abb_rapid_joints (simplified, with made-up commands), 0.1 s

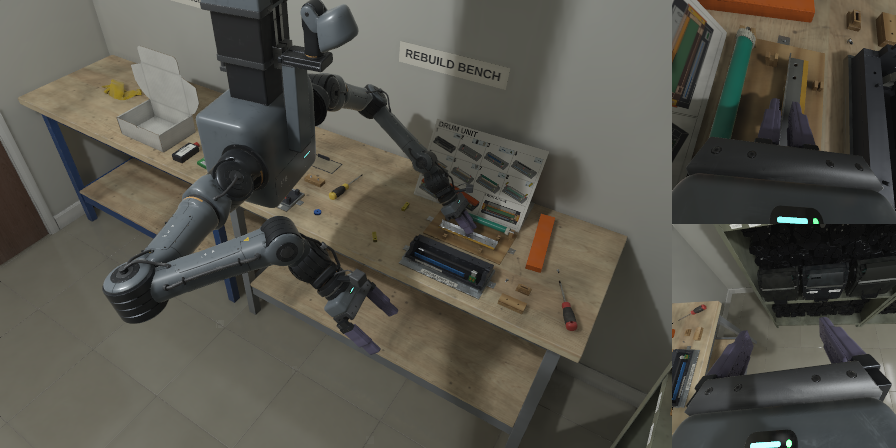R joints 48 90 -34 136 -63 -24 -50, 484 -380 423, 77 0 -64, 0 -100 0, 94. L joints 9 62 -43 89 -9 -15 -113, 525 425 37, 70 -12 -70, -16 -99 0, 16. Torso joints 578. Base. Camera 690 -1013 1316, -32 67 -67, 91 42 -2
T_ROB_R: MoveAbsJ [48.2,90.3,-33.6,135.7,-63.2,-24.4,-50.3], v10, fine, tool0;
T_ROB_R: g_MoveTo 94.0;
T_ROB_L: MoveAbsJ [8.9,62.2,-43.0,89.2,-9.4,-14.9,-113.2], v10, fine, tool0;
T_ROB_L: g_MoveTo 15.7;
Set_torso [578.1];
Set_base [0.0,0.0,0.0];

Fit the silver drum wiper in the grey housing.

T_ROB_R: MoveAbsJ [48.1,90.3,-33.6,135.7,-63.1,-24.4,-50.4], v10, fine, tool0;
T_ROB_L: MoveAbsJ [8.7,62.2,-43.0,89.4,-9.1,-15.4,-112.9], v30, fine, tool0;
T_ROB_L: g_MoveTo 0.0;
